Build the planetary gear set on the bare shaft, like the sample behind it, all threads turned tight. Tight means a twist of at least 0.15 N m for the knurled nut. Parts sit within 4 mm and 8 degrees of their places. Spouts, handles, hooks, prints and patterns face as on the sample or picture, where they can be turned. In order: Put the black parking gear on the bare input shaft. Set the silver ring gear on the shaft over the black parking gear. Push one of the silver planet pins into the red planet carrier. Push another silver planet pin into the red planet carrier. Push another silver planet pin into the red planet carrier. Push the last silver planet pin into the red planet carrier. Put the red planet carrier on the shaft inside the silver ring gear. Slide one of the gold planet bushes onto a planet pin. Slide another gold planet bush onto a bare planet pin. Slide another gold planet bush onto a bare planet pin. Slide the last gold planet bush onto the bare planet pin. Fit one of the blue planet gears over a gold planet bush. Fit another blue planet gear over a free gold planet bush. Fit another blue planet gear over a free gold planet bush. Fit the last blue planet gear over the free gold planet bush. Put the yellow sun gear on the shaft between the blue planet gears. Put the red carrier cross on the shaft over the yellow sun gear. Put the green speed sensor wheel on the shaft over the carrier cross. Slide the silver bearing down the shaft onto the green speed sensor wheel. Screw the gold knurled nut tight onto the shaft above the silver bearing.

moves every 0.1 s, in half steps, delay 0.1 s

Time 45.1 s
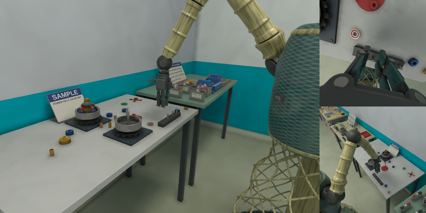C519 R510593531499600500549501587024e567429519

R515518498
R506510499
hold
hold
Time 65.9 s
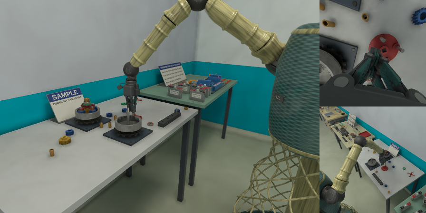C519 R463603529500600500550500587000e544457514

R501538502
R503542501
R503548501
R503554501
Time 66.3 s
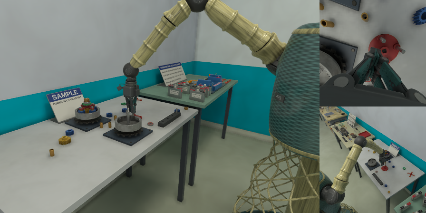C519 R463604529500600500550500587000e543458514

hold
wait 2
R503544501
R503532501
R503508501
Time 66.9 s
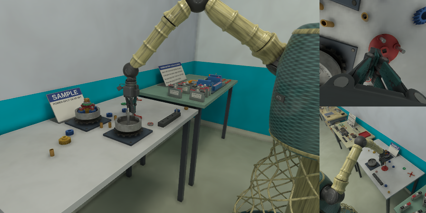C519 R463604529500600500550500587000e543458514

R503482501
R508462502
R517450504500500500524
R529456508
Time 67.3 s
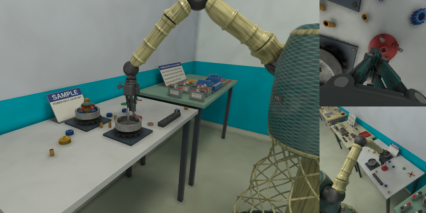C519 R464600530500600500550500587000e545454514

R540464515
R557468524
R573470528
R588478532
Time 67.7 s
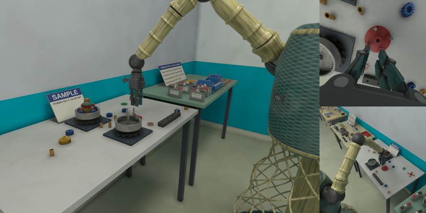C519 R473592533500600500550500587024e552445516

R598486536
R603494537
R603500537
R603506537
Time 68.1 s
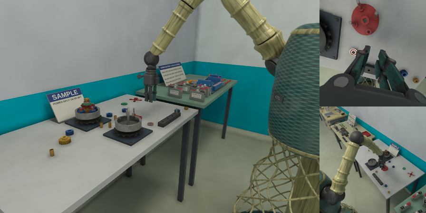C519 R493588541500600500550500587024e563434522

R601512538
R598518536
R592520535
R579524529
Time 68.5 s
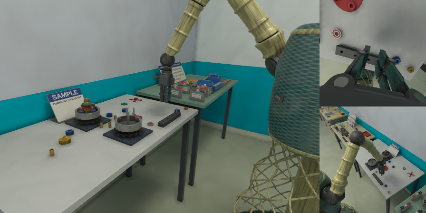C519 R515591549500600500550500587024e572428530

R560524522
R536522513
R517516504
R506508501
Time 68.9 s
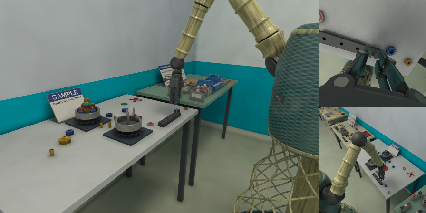C519 R529596555500600500550500587024e574428537

hold
R500500500
hold
hold
hold
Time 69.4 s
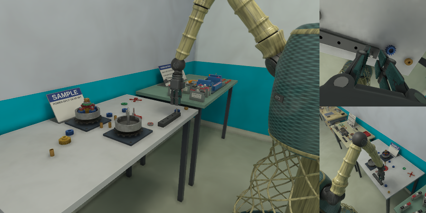C519 R530597555500600500550500587024e574428537

R502506499
R502514499
R499528498
R499538498
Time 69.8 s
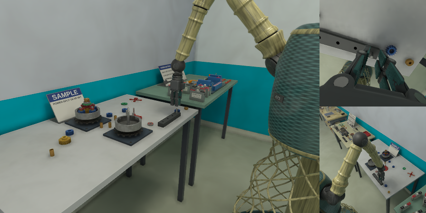C519 R530599555500600500550500587024e573429537

R500538500
R500534500
R502524499
R502516499
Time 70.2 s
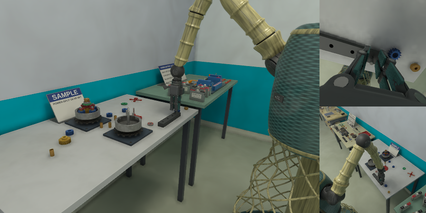C519 R530607555500600500550500587024e567435539

R502508499
hold
hold
R500498500500500500476
hold
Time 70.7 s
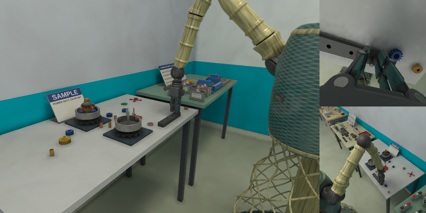C519 R530609555500600500550500587024e566437540

hold
hold
hold
hold
R499490498
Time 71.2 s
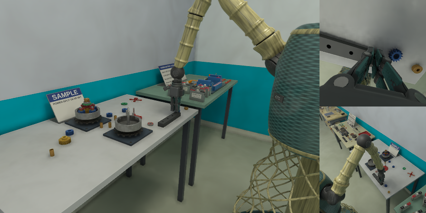C519 R530609555500600500550500587008e566437540

R499478498
R502464499
R499454498
R491456496
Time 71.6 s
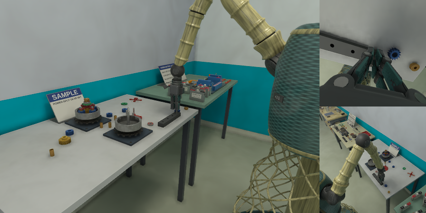C519 R530604555500600500550500587008e568434539

R482462494
R469470491
R455476488
R436482483
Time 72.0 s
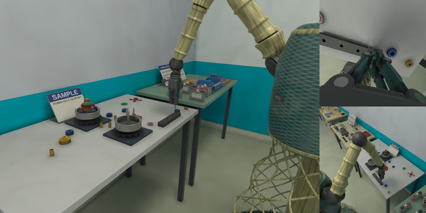C519 R526596554500600500550500587008e573429535

R417488481
R405496476
R400504475
R397512474
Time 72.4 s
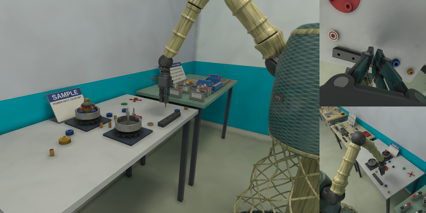C519 R508593550501600500550499587008e567432529

R398518476499500503500
R400524475
R406528478
R425530481
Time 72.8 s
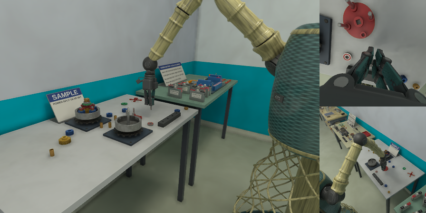C519 R486597544501600500550500587008e555443524

R444528485
R467522492
R486516497
R496510498
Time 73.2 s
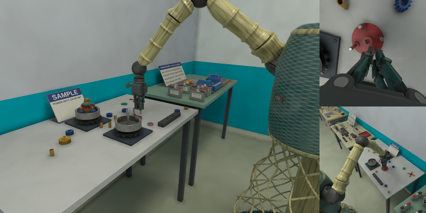C519 R473603541500600500550500587008e548452522

hold
hold
hold
hold
R501504502
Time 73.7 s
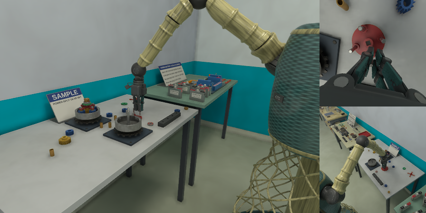C519 R473605540500600500550500587008e547453522

R503506501
R503508501
R503508501
R500510500
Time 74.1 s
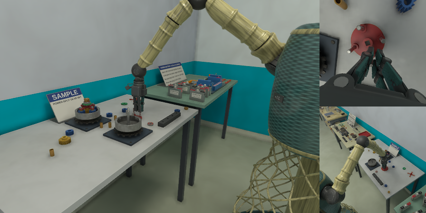C519 R473606541500600500550500587008e546454522

R500510500
R500508500
R502508499
R502512499
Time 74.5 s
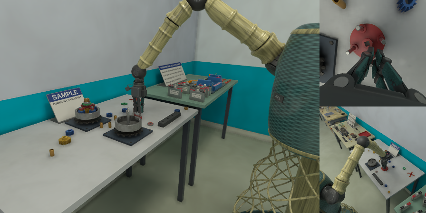C519 R473607541500600500550500587008e546455523

R502512499
hold
R500500500
hold
hold
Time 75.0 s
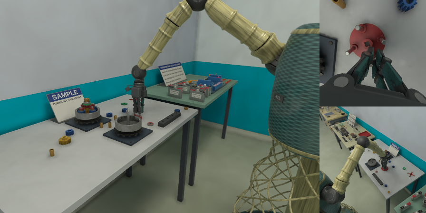C519 R473608541500600500550500587008e545456522

hold
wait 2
R502500499500500500510
R502500499500500500508
hold
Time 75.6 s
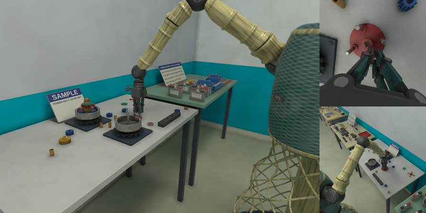C519 R473608541500600500550500587016e545456523

hold
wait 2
R500494500
R500486500
R502476499
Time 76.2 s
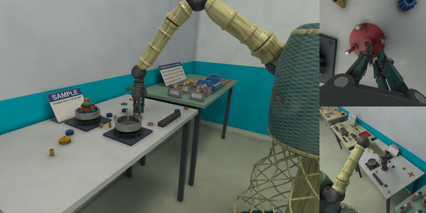C519 R473608541500600500550500587016e546455523

R502472499
R502476499
R499484498501500497484
R499492498
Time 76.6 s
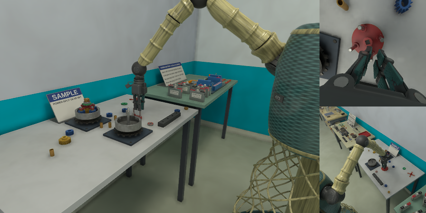C519 R473603541500600500550500587016e548452522

R499498498500500500500
R501504497
R501510497
R499516498
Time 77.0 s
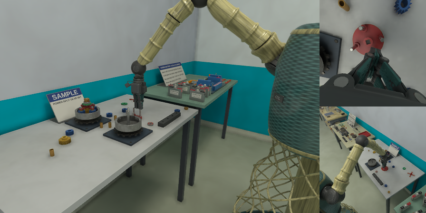C519 R473602541500600500550500587000e548452522

R500518500
R503526501
R501530502
R500534500
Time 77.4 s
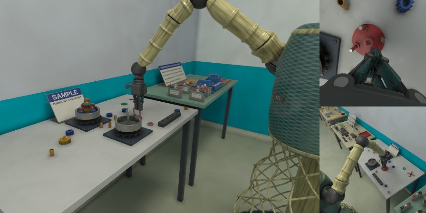C519 R473604540500600500550500587000e547453522

R502542499
R502548499
R503552501
R503554501
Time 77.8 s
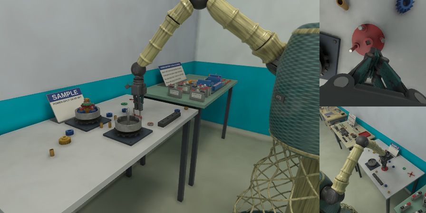C519 R473604540501600500550500587000e546454522

hold
hold
R502546499
R502534499
R502516499
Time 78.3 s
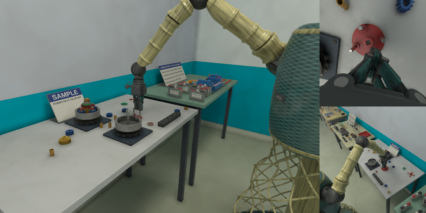C519 R473604540501600500550500587000e546454522

R502496499501498502525
R500484500500496500500
R497476499500492500500
R491476496501480502500
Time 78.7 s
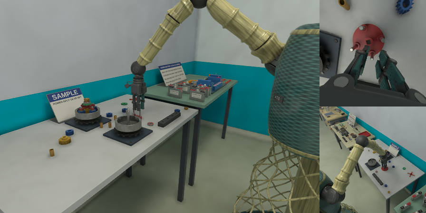C519 R473602540501600500548499588032e548452522

R487484494501472502500
R485494495500468500500
R485496498500466500500
R485498498500466500500
